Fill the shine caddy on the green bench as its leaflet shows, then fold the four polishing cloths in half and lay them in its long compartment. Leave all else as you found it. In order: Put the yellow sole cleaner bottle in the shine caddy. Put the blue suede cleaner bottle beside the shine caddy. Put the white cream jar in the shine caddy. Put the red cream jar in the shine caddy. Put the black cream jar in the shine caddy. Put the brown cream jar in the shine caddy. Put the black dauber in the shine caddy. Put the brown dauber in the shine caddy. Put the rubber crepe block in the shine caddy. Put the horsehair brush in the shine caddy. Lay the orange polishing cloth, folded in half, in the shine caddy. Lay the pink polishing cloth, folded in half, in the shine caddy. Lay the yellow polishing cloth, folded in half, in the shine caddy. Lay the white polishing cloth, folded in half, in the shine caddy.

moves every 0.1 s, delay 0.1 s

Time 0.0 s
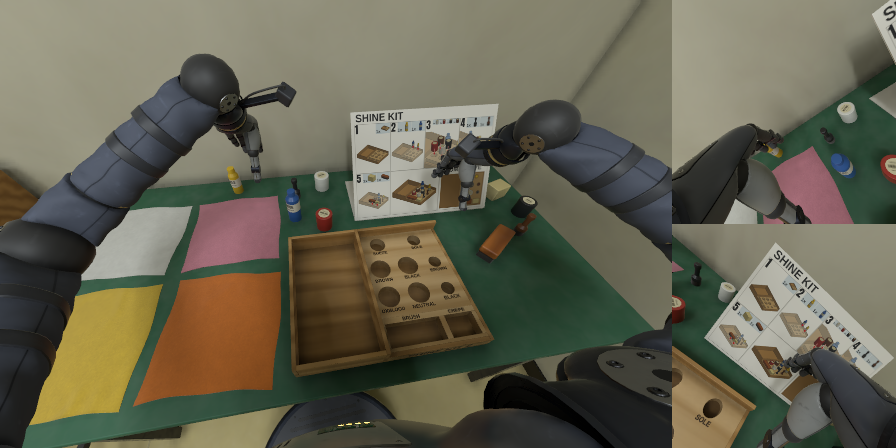C548 R565591356500600500479500598096t515488623i521606624m504606625r487607622l472604602e627566280 L454580367500600500521500402096t515512623i521394624m504394625r487393622l472396602e403565295 E488549

hold
E508498
E528493
E558486
E590478
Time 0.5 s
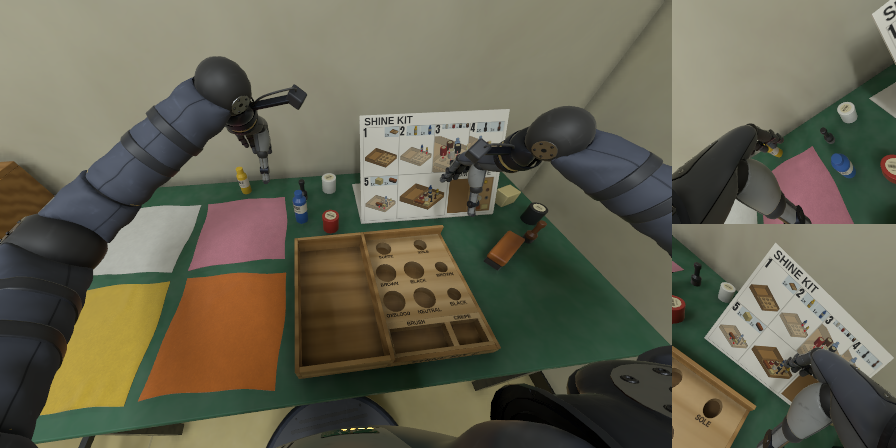C548 R572591352500600500485500599096t515488623i521606624m504606625r487607622l472604602e630566272 L462580369500600500515500401096t515512623i521394624m504394625r487393622l472396602e407566300 E491548

E619471
E641465
E654462
E658461
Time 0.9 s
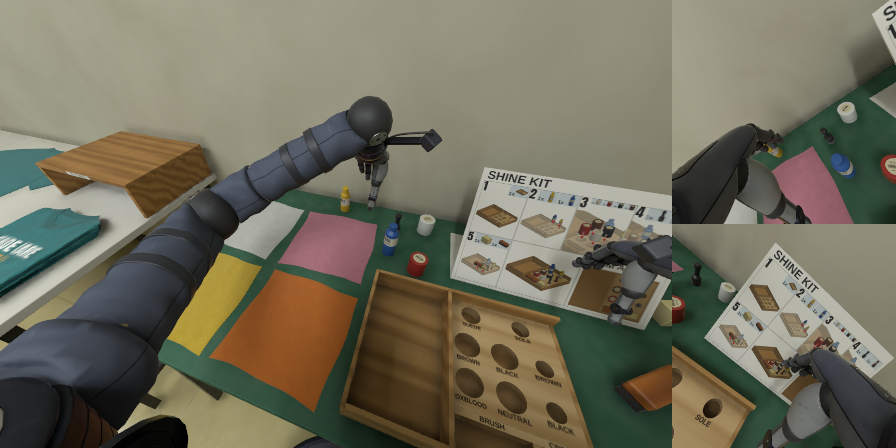C539 R628594288500600500543500590096t515488623i521606624m504606625r487607622l472604602e631569190 L546583364500600500457500410096t515512623i521394624m504394625r487393622l472396602e462569337 E525539

E651463
E635466
E610473
E578480
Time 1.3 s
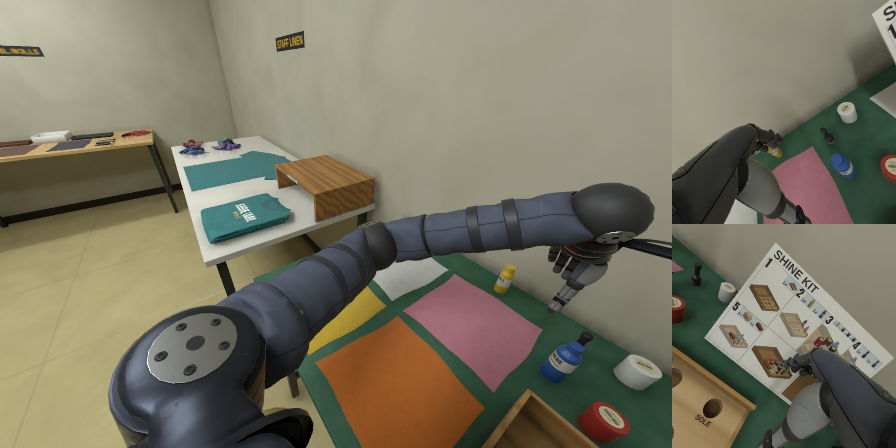C531 R639598203500600500587500550096t515488623i521606624m504606625r487607622l472604602e586573120 L615586312500600500413500450096t515512623i521394624m504394625r487393622l472396602e531572338 E560531

hold
hold
hold
hold
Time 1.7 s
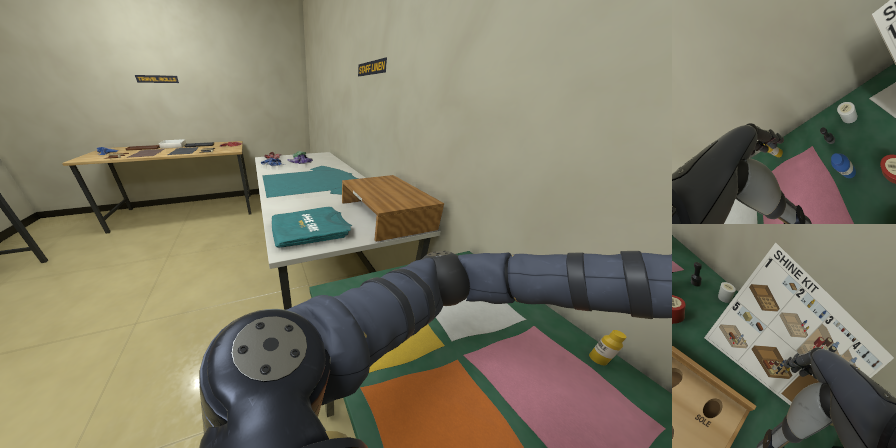C528 R634598182500600500593500536096t515488623i521606624m504606625r487607622l472604602e569574108 L626587293500600500407500464096t515512623i521394624m504394625r487393622l472396602e547573331 E569529

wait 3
E497501
E482505
E456511
E423519
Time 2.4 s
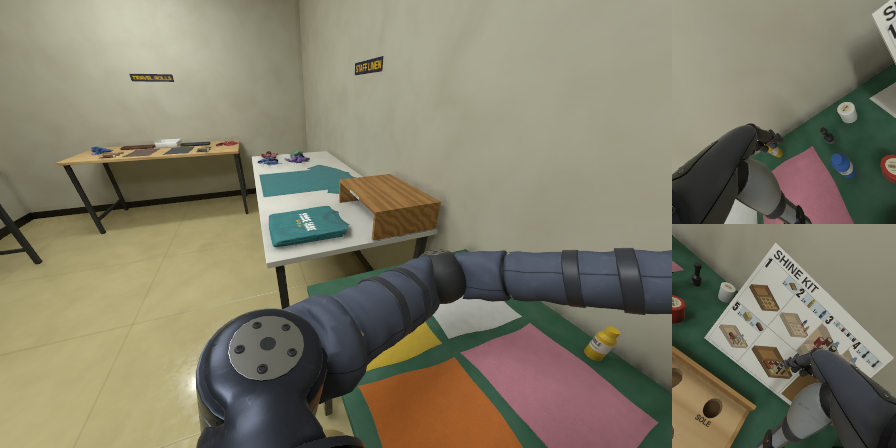C529 R637598191500600500591500542096t515488623i521606624m504606625r487607622l472604602e576573113 L622587301500600500409500458096t515512623i521394624m504394625r487393622l472396602e540573334 E565530

E392527
E367533
E350537
E343539
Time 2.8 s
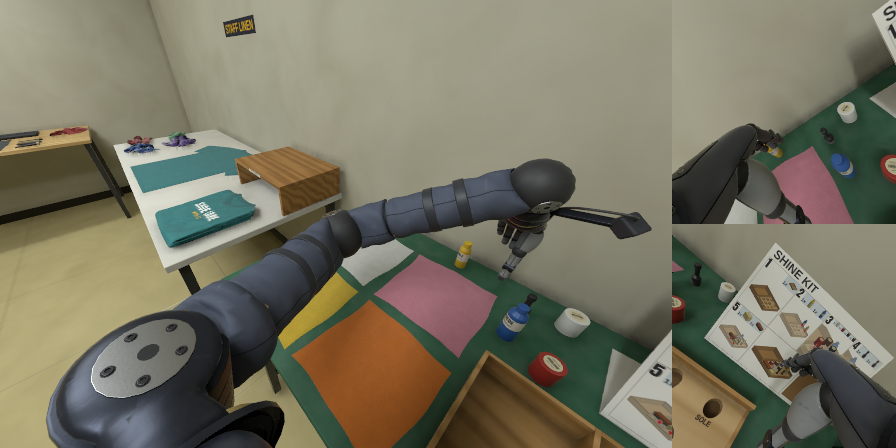C535 R639596252500600500565500576096t515488623i521606624m504606625r487607622l472604602e617571157 L580585347500600500435500424096t515512623i521394624m504394625r487393622l472396602e491570343 E540536

E345538
E358535
E379530
E408523
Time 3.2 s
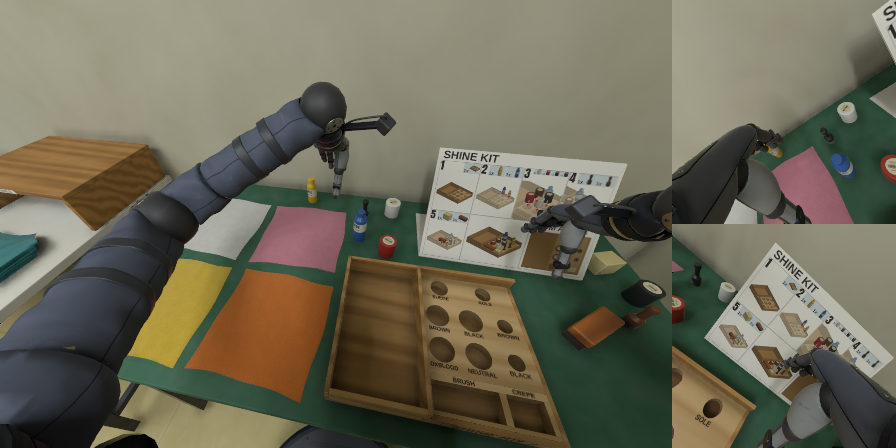C546 R589592340500600500499500600096t515488623i521606624m504606625r487607622l472604602e634567253 L482581372500600500501500400096t515512623i521394624m504394625r487393622l472396602e418566312 E499546

E443514
hold
hold
hold
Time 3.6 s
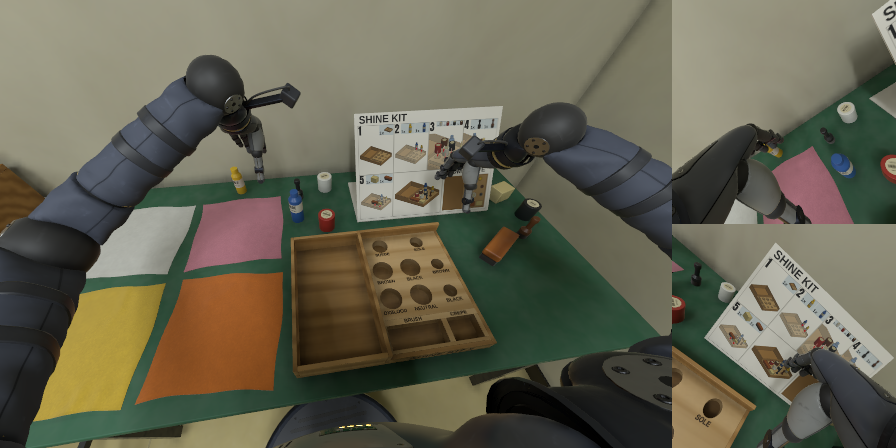C548 R566591356500600500480500598096t515488623i521606624m504606625r487607622l472604602e627566279 L455580367500600500520500402096t515512623i521394624m504394625r487393622l472396602e403565295 E488548

hold
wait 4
Li501500500r500516501l500505502
Li502500500m501500500r500544493l502529507
Li502500500m502500500r502562465l506558491
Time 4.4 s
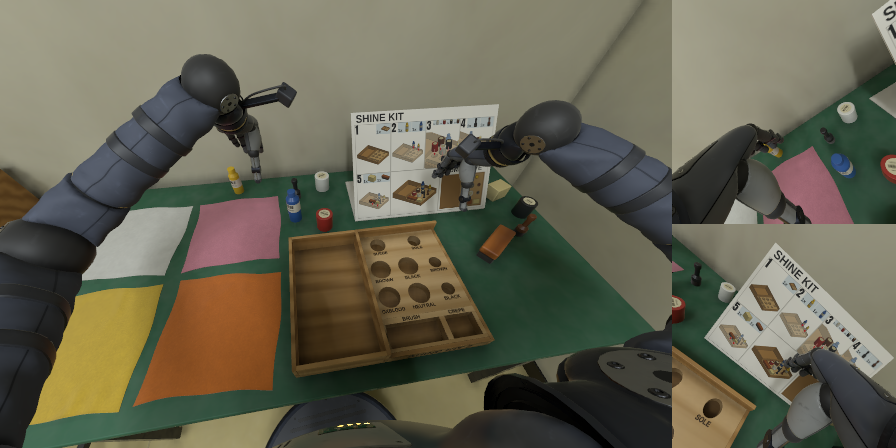C548 R565591356500600500480500598096t515488623i521606624m504606625r487607622l472604602e627566280 L454580367500600500520500402096t515512623i521394624m504394625r488397622l472397603e403565295 E488549

Lr503547448l507558463
Lr502519458l505532455
Lr501503481l501507467
Lr500500497l500500490
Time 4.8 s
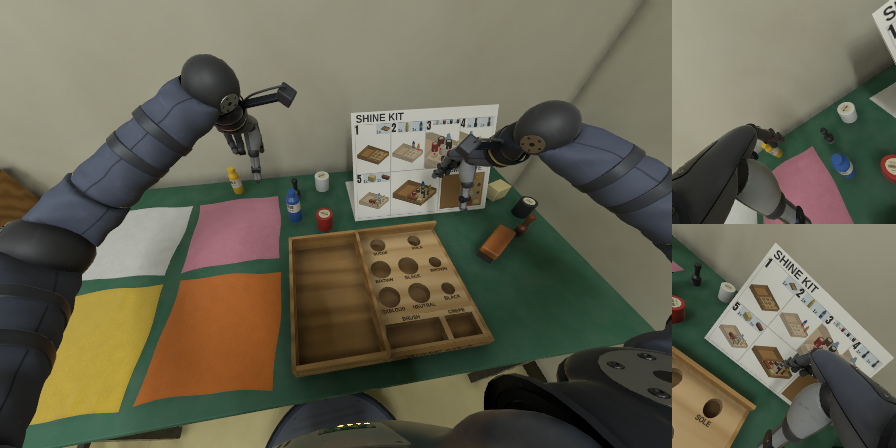C548 R565591356500600500480500598096t515488623i521606624m504606625r487607622l472604602e627566280 L454580367500600500521500402096t515512623i523394624m506394625r490459572l479462568e403565295 E488549

Lt500498501i501504501m500502500r500500495l500499495
R503500500500501500500 L498500501t500489501i501514501m500511500r500500496
R507500501 L496501503t500489501i500514501m500512500
R512500502500503500500 L492502505t500487500i500511500m500512500
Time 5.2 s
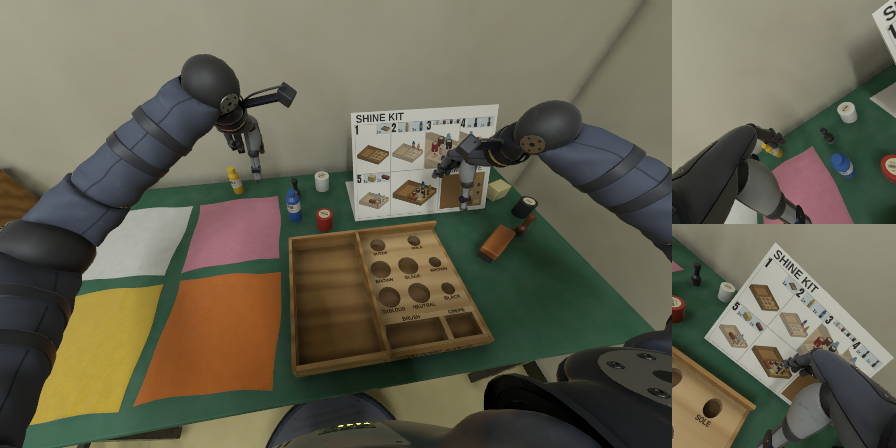C548 R566591356500600500480500598096t515488623i521606624m504606625r487607622l472604602e627566279 L454580367500600500520500402094t515508624i524401626m506397625r490460567l478461560e403565295 E488549

R515499502500504500500 L490502507t500488500i500511500m500512500
R520499503500505500500 L487503510t500487500i500511500m500512500
R524500504500506500500 L485504511t500493500i500510500m500512500
R530500505500507500500 L482505513t500495500i500505500m500505500
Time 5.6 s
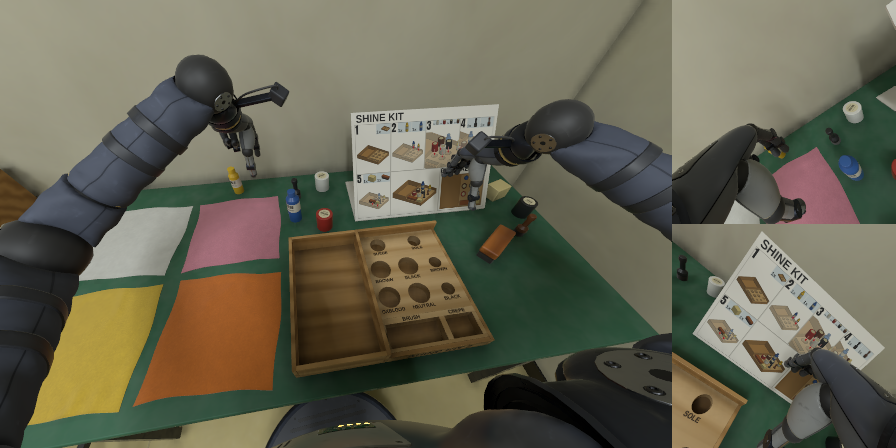C548 R572591357500600500485500599096t515488623i521606624m504606625r487607622l472604602e629562276 L450581370500600500520500402061t515492624i524417626m506414625r490460566l478461559e402566294 E488549

R533500505500508500500 L479505515t500496500i500503500m500505500
R535499506500508500500 L478505516
R535500506500508500500 L478506517t500499500i500502500m500501500
R536500506500508500500 L478506517t500489499i499506499m500505499r500500498l501500499
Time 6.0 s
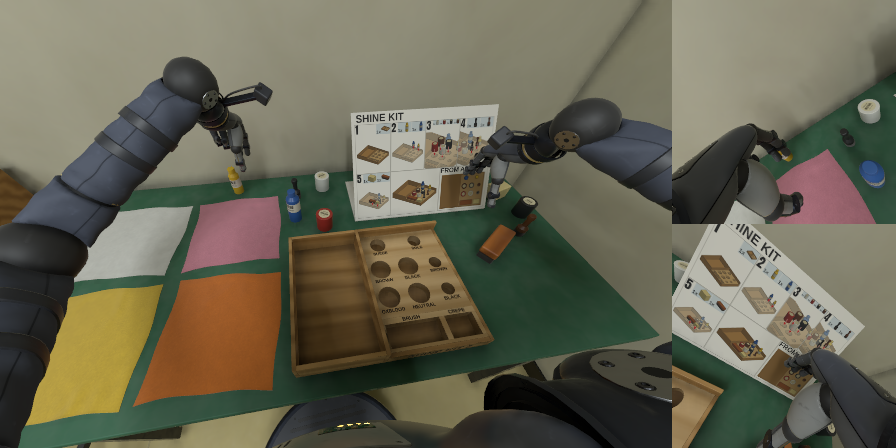C548 R588591360500600500498500600096t515488623i521606624m504606625r487607622l472604602e632552268 L440583377500600500520500402048t515486624i524423626m506422625r490460566l478461559e401566293 E488549

R536500505500509500500 L478506516t500499500i500501500m500501500r500500499l501500500
R536500505501509500500 L479505516t499500500i500498500
R535499506501508500500 L479505516t500503500r500500501
R535500506500508499500 L479505516t500501500
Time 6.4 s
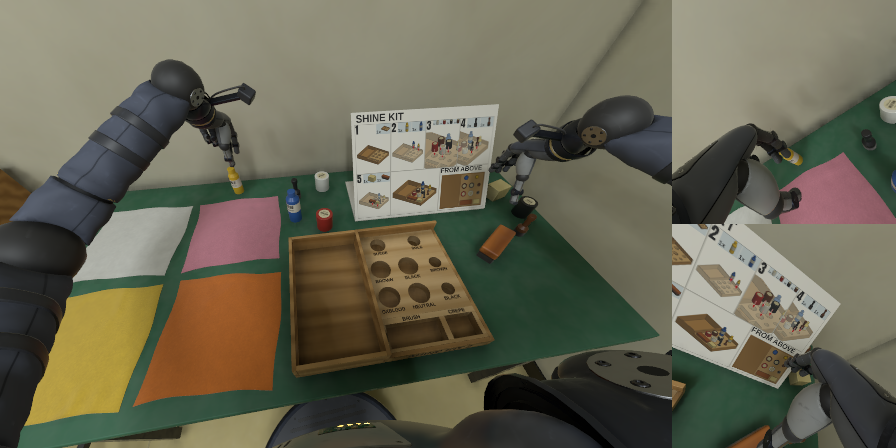C548 R603591362499600500511500599096t515488623i521606624m504606625r487607622l472604602e633545263 L431586385500600500520500402044t515483624i524424625m506423625r490460566l479461559e401565293 E488549

R535501506500509499500 L479506516
R535502507500509500500 L481509517
R534503509500510500500 L484512517
R532505512500510500500 L489516517
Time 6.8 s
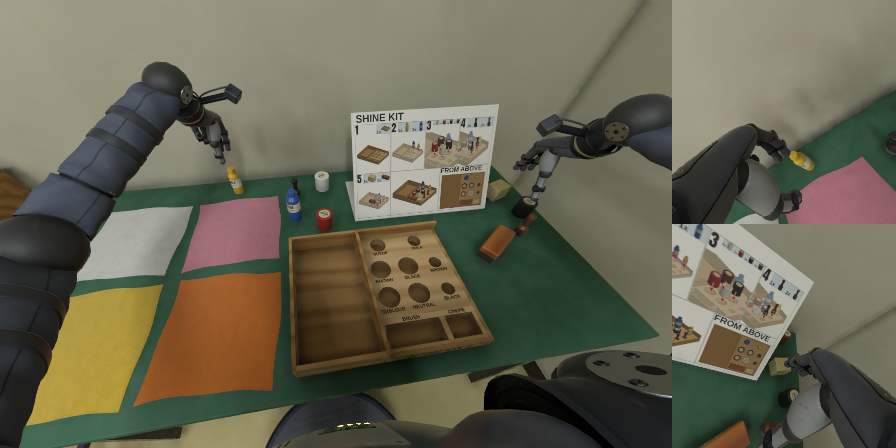C548 R617591365500600500522500598096t515488623i521606624m504606625r487607622l472604602e633544263 L423588391500600500520500402045t515484624i524423625m506423625r490460566l479461559e403564294 E488549

R532506514500511500500 L492518517
R529507513500511500500 L494519515
R525506512500509499500 L495517513
R521504509500507499500 L497514511
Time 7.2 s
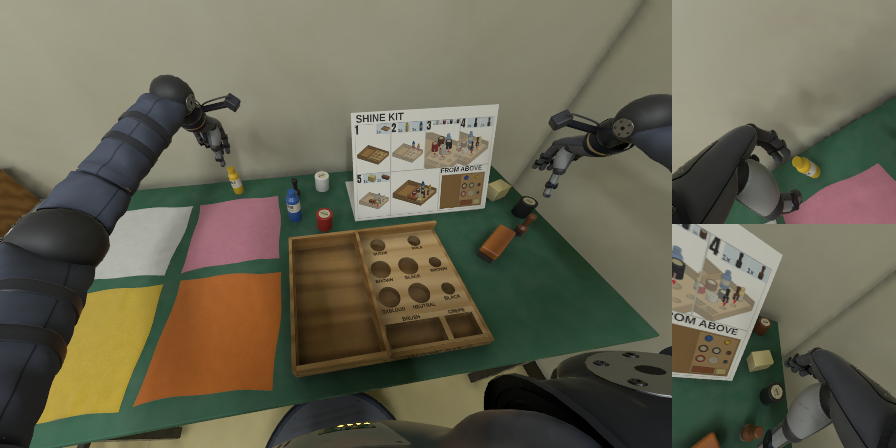C548 R630594370499600500537500593096t515488623i521606624m504606625r487607622l472604602e632551267 L419596398500600500520500402045t515484624i524423625m506423625r490460566l479461559e408564297 E488549

R517504507500506499500 L497511509
R513503506500505499500 L498509507
R509502505500504500500 L498507505
R505501502
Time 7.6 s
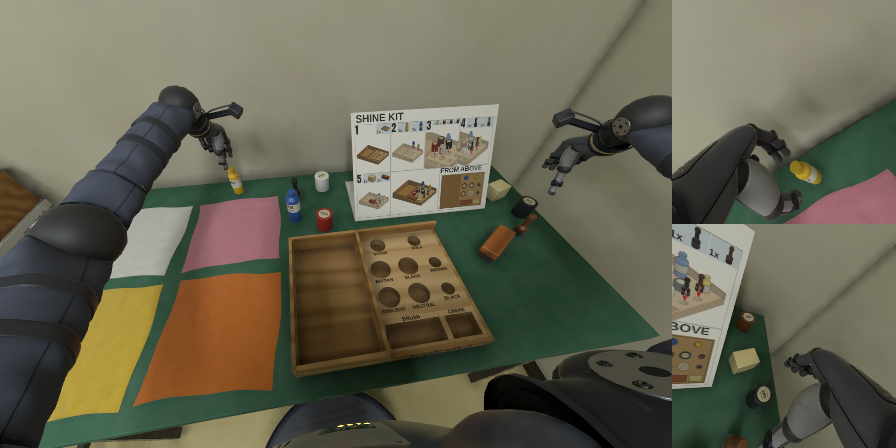C548 R638596374500600500546500589096t515488623i521606624m504606625r487607622l472604602e631559272 L418602402500600500520500402045t515484624i524423625m506423625r490460566l479461559e414564300 E488549

R502500500
hold
L500500500
hold
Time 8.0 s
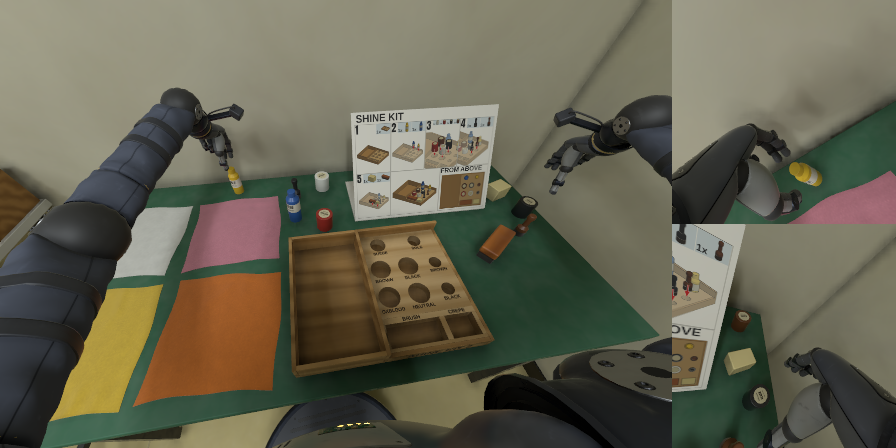C548 R639596374500600500547500588096t515488623i521606624m504606625r487607622l472604602e631559273 L418602403500600500520500402045t515484624i524423625m506423625r490460566l479461559e414564300 E488549

hold
L499502502
L498505504
L497509507
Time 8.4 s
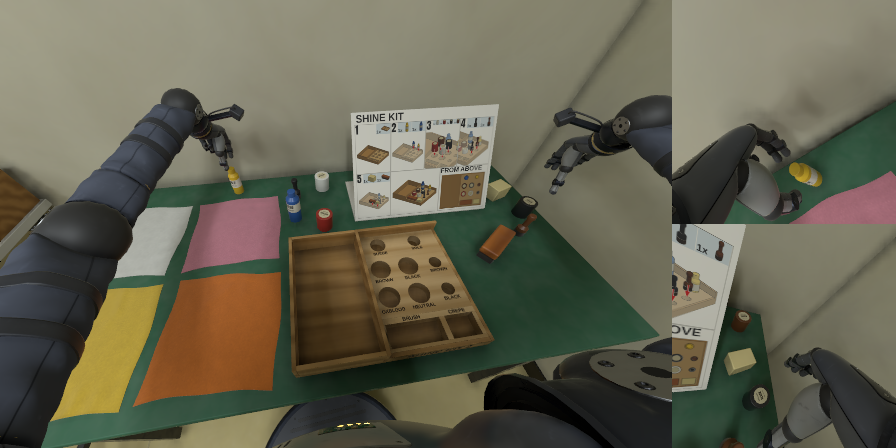C548 R639596374500600500547500588096t515488623i521606624m504606625r487607622l472604602e631559272 L418603403500600500521500402045t515484624i524423625m506423625r490460566l479461559e415564300 E488549

L496513509
L498516507
L499517503
L499515501
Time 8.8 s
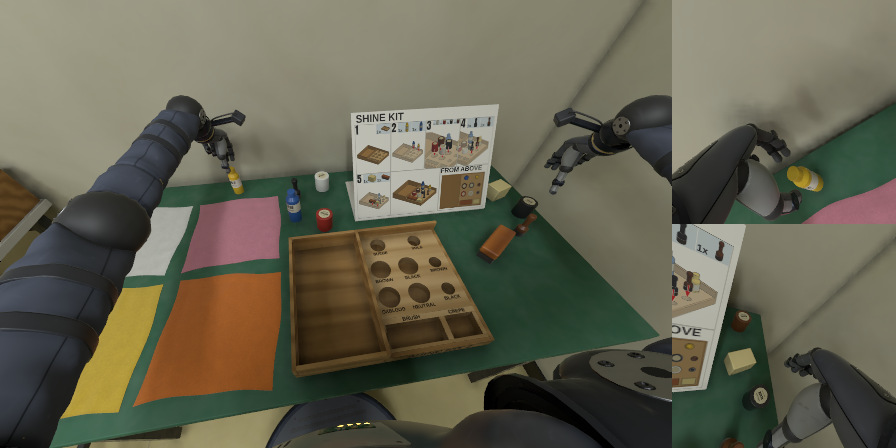C548 R639596374500600500547500588096t515488623i521606624m504606625r487607622l472604602e630559272 L416609406500600500520500402045t515484624i524423625m506423625r490460566l479461559e423562303 E488549

L499512500
L500507500
hold
R500500500
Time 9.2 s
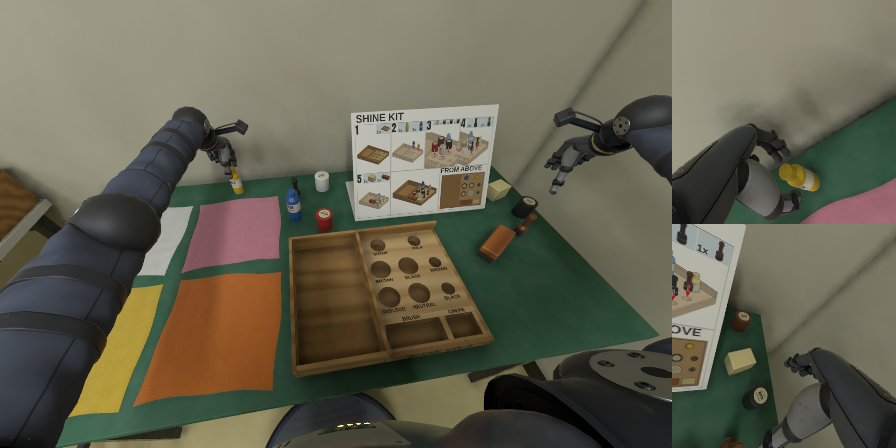C548 R639596374500600500547500588096t515488623i521606624m504606625r487607622l472604602e631559272 L416613407500600500520500402045t515484624i524423625m506423625r490460566l479461559e424563303 E488549

hold
Lt500497500i500503500m500503500
Lt500495500i500505500m500505500
Li500505500
Lt500496500i500505500m501505500
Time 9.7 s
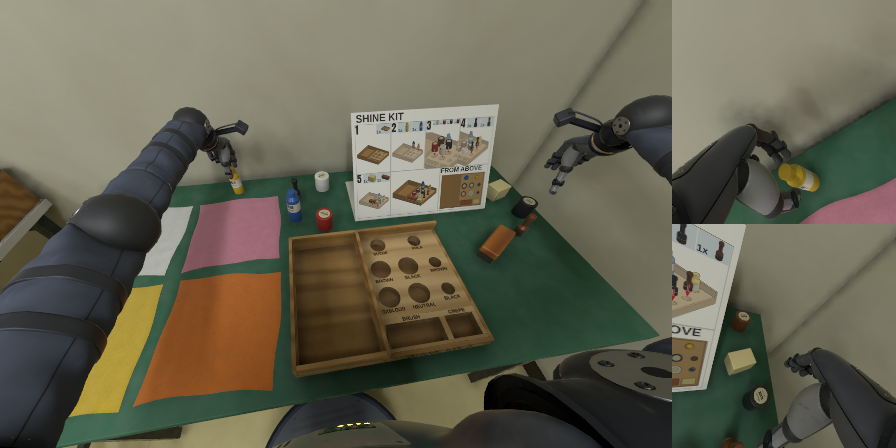C548 R639596374500600500547500588096t515488623i521606624m504606625r487607622l472604602e631559272 L416613407500600500520500402037t515480624i524427625m506427625r490460566l479461559e424563303 E488549

Lt500496500i500505500m501505500
Li500505500m500505500
Lt500496500i500505500m500505500
Lt500496500i500505500m500505500
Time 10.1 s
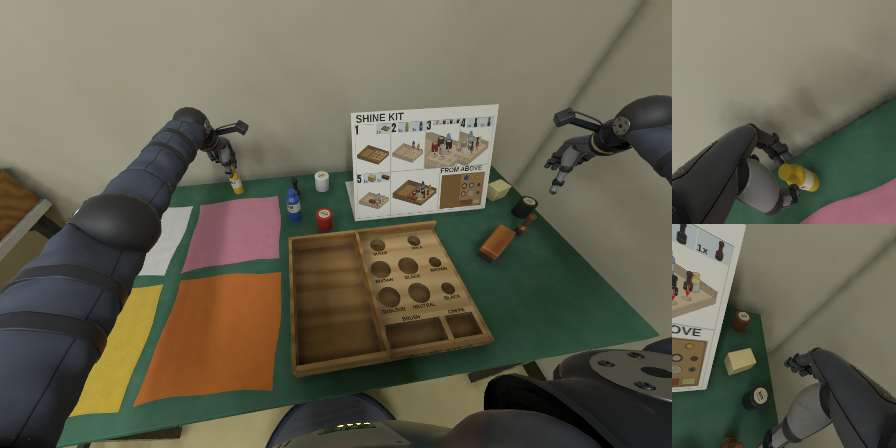C548 R639596374500600500547500588096t515488623i521606624m504606625r487607622l472604602e631559272 L416613407500600500520500402028t515476624i524432625m506433625r490460566l479461559e424563303 E488549

Lt500496500i500505500m500505500
Lt500496500i500505500m500505500
Lt500496500i500506500m500505500
Lt500496500i500506500m500505500
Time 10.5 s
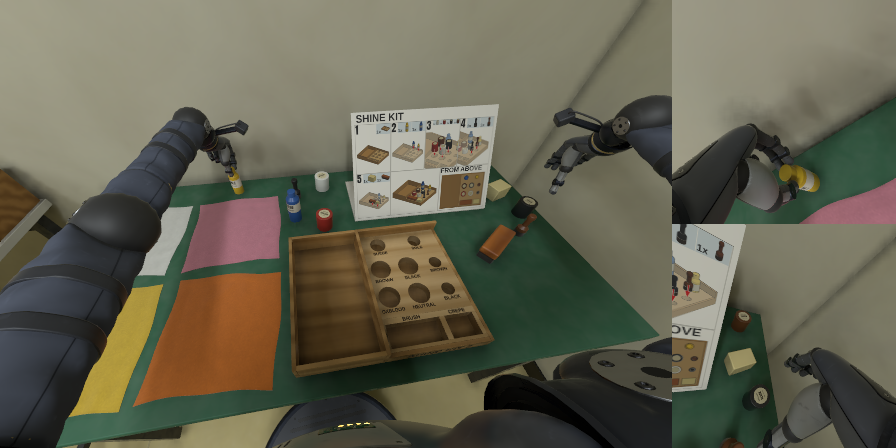C548 R639596374500600500547500588096t515488623i521606624m504606625r487607622l472604602e631559272 L416613407500600500520500402018t515472624i524439626m506439626r490460566l479461559e424563303 E488549

Lt500499500i500501500m500501500
Lt500494499i499502499m500502499r500500499
Lt501489497i499503498m500504497r500500497l500500498
Lt501487496i499505498m499505497
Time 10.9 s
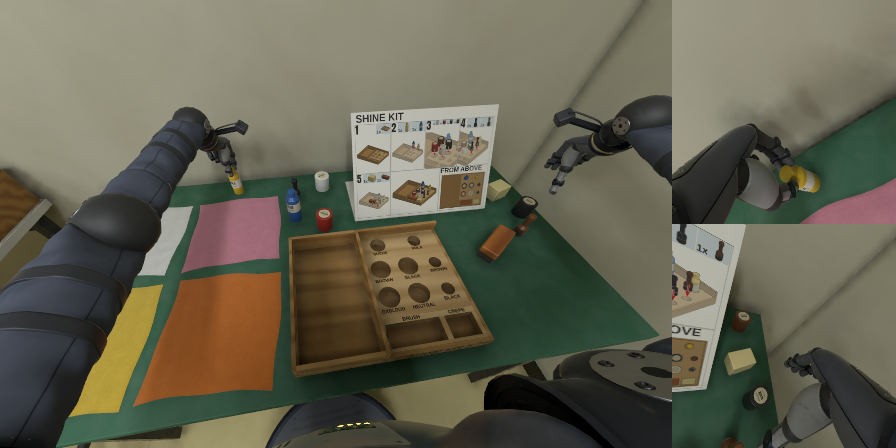C548 R639596374500600500547500588096t515488623i521606624m504606625r487607622l472604602e631559272 L416613407500600500521500402016t515471625i523440626m507440626r490460565l479461559e424563303 E488549

Lt501489497i499506498r500500497l501500497
Lt501489497i499507498m499507498r500500497
Lm500507498r500500497l501500498
Lt500489497i499507498r500500497l500500498
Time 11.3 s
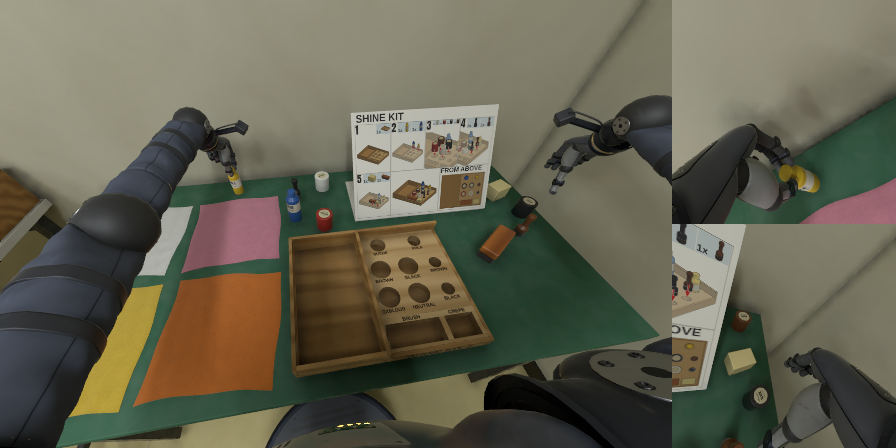C548 R639596374500600500547500588096t515488623i521606624m504606625r487607622l472604602e631559272 L416613407500600500521500402014t516470624i524440625m506440625r490460562l479461556e424563303 E488549

hold
Lr500500497l500500498
L500496500
L500492498r500499498l500499498
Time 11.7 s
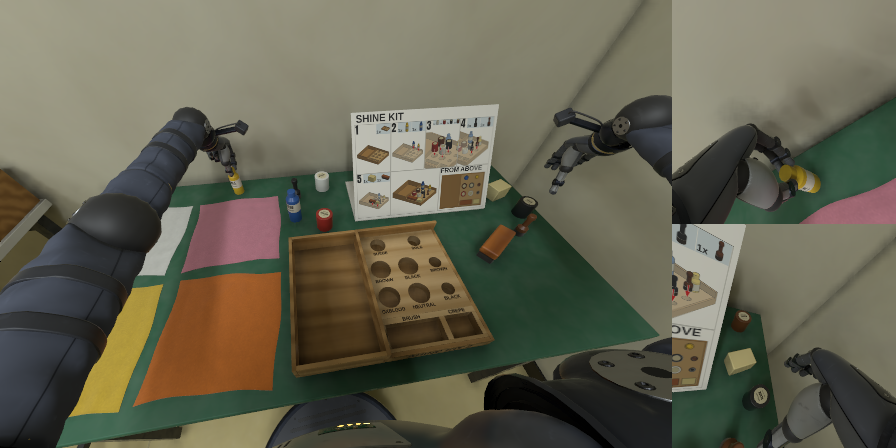C548 R639596374500600500547500588096t515488623i521606624m504606625r487607622l472604602e631559272 L416613407500600500520500402014t515470624i524441625m506441626r490460559l479460553e424563303 E488549

L501486496
L501483493
L504479490500501500500r499499499l500499499
L506478486500502500500e474503490
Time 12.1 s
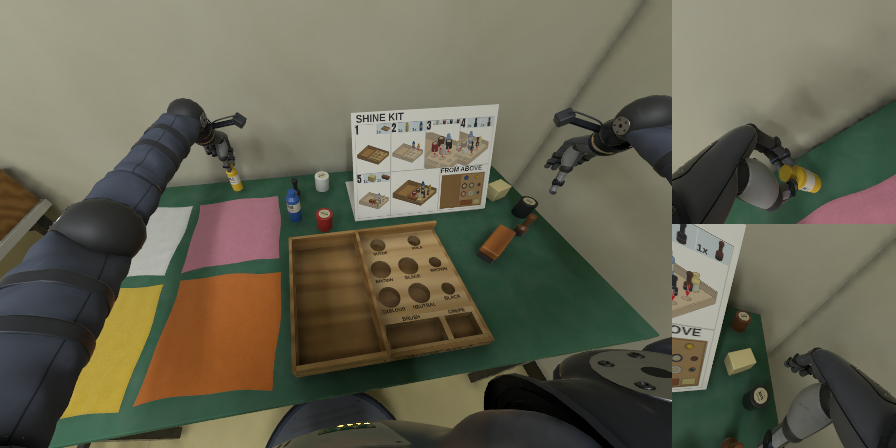C548 R639596374500600500547500588096t515488623i521606624m504606625r487607622l472604602e631559272 L417606404500600500520500402014t515470624i524441626m506441626r490459557l479459552e416565300 E488549

L511480479500504500500e469505487
L515484471500505500500r500498499l500499499
L518488465499506499500
L520489462499507499500
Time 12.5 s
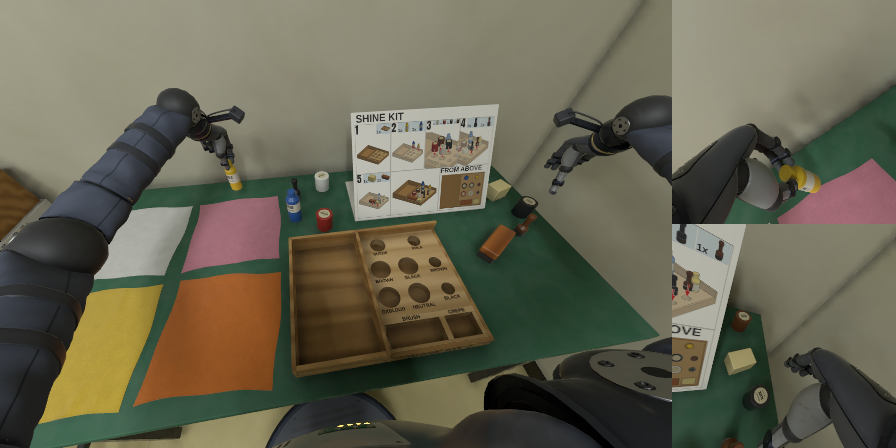C548 R639596374500600500547500588096t515488623i521606624m504606625r487607622l472604602e631559272 L422599395499600501515501401014t515470624i524441625m506441626r490458556l478458551e406567296 E488549

L521490462499507499500
L522491462500507500500
L521491462500507500500
L521491462499507499500e483502486
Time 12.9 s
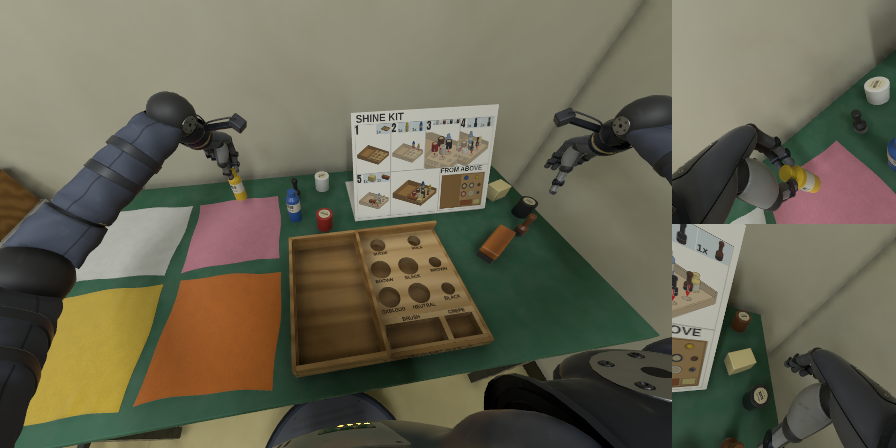C548 R639596374500600500547500588096t515488623i521606624m504606625r487607622l472604602e631559272 L431595378499600501505501400014t515470624i524441625m506441626r490457556l478458551e395572288 E488549

L521491462499507499500
L522491463499507500500
L524492465499507500500
L526492468499508499500
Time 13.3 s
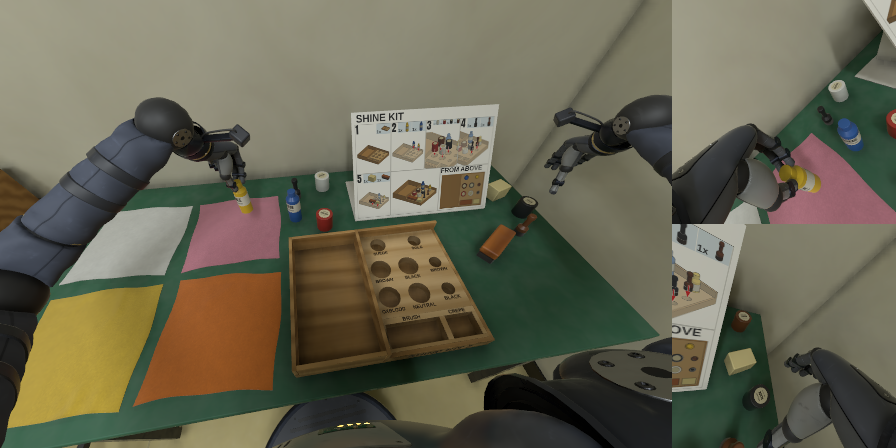C548 R639596374500600500547500588096t515488623i521606624m504606625r487607622l472604602e631559273 L441591360499600501493501400014t515470624i524441625m506441626r490457556l478458551e388574282 E488549

L531494475499509499500
L536496482499509500500
L540498487500509500500
L542498490500509500500
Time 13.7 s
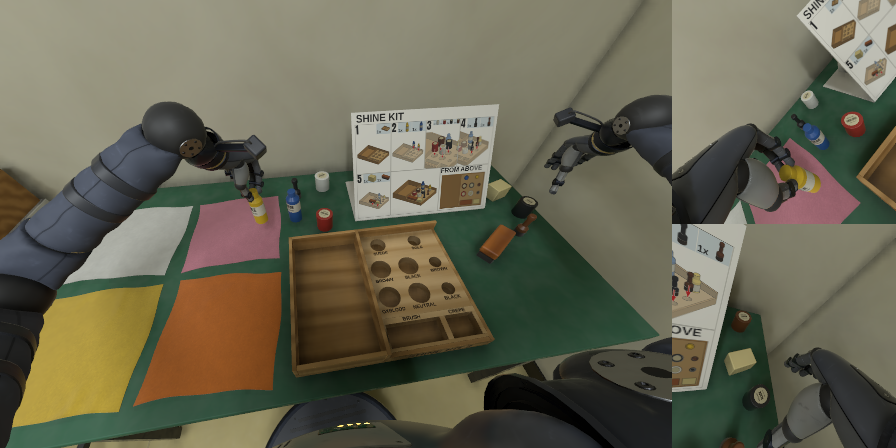C548 R639596374500600500547500588096t515488623i521606624m504606625r487607622l472604602e631559273 L454589352500600500482500402014t515470624i524441625m506441626r490457556l478458551e390574283 E488549

L543498491500510500500
L543498491500510499500
L543499491500510499500e522497515
L543499491500509500500
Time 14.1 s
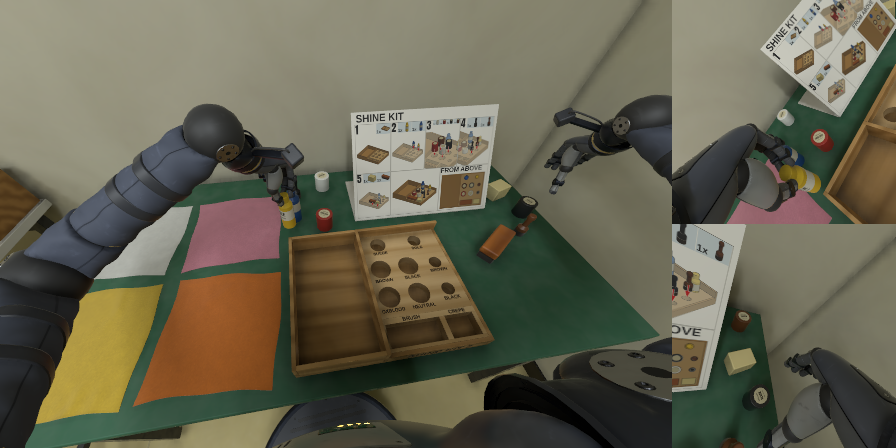C548 R639596374500600500547500588096t515488623i521606624m504606625r487607622l472604602e631559272 L475589347500600500466500406014t515470624i524441625m506441626r490457556l478458551e401575291 E488549

L543498491500509500500
L543499491500509500500
L543499492500510500500
L543499492500510499500
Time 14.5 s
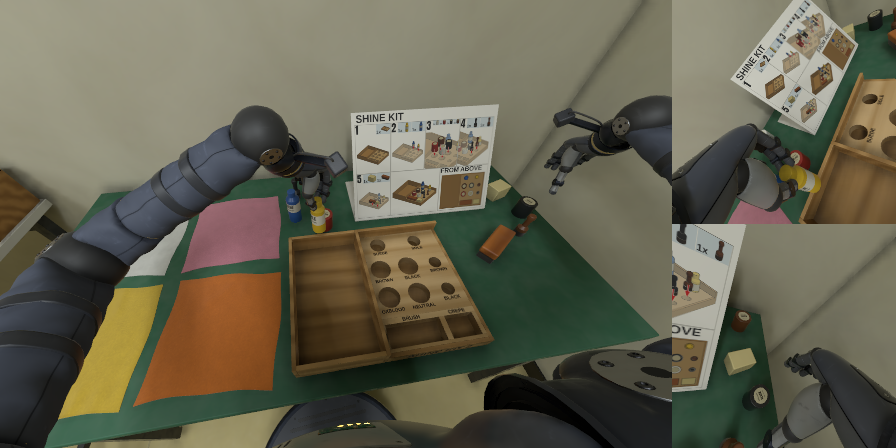C548 R639596374500600500547500588096t515488623i521606624m504606625r487607622l472604602e631559272 L493589344499600500453500411014t515470624i524441625m506441626r490457556l478458551e413574297 E488549

L543499494500509499500
L543501496500508500500
L543502500500508500500
L543503503500508499500e532494508
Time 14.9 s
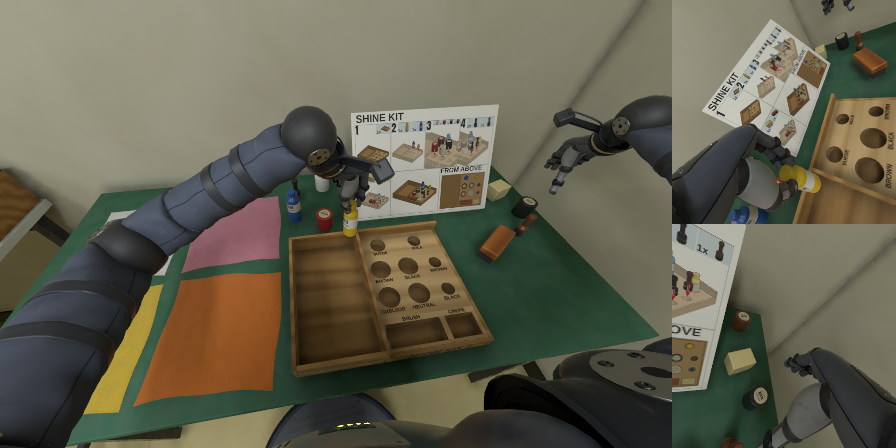C548 R639596374500600500547500588096t515488623i521606624m504606625r487607622l472604602e631559272 L510589342500600500444500417014t515470624i524441625m506441626r490457556l478458551e423573301 E488549

L543503505500507499500e529484508
L543503505501507500500e528470509
L543503505501507500500e526466507
L543504506500507499500e530465505
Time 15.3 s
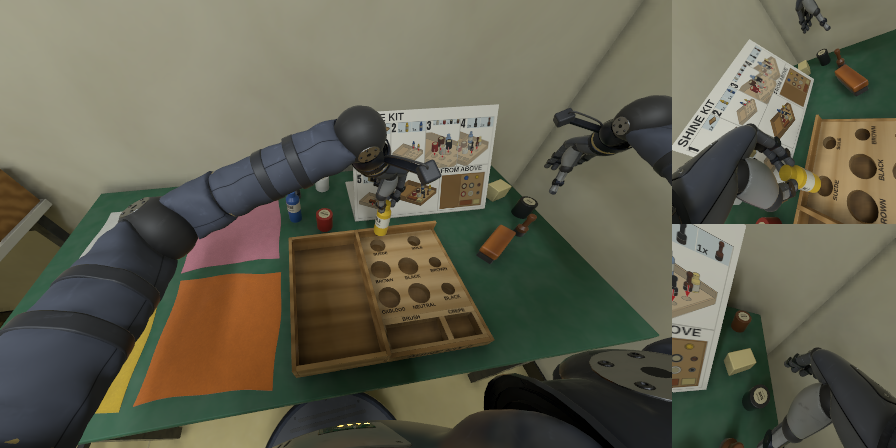C548 R639596374500600500547500588096t515488623i521606624m504606625r487607622l472604602e631559272 L529591344499600500435499424014t515470624i524441625m506441626r490457556l478458551e436566304 E488549

L542505506500507499500e533470502
Re500500500 L539506506500506499500e533476499
L531510504500505499500e527485497
Re500499500 L522514503501504499500e521496497
